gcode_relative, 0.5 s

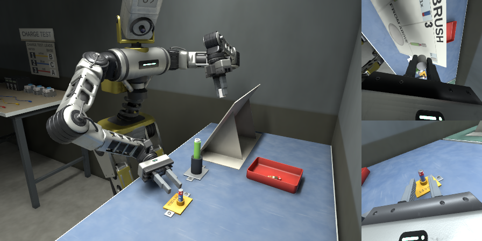R 433 -242 46, 94 -23 -24, -23 -97 0, 32. L 400 110 276, 33 -10 -94, 87 -35 34, 23. Base. Camera 830 -745 489, -56 76 -33, 80 60 2

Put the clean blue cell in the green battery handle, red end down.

T1 G91 G1 X31.2 Y-8.8 Z-10.1
T2 G91 G1 X0.0 Y0.0 Z0.0 A0.0 B0.0 C0.0 S0.0
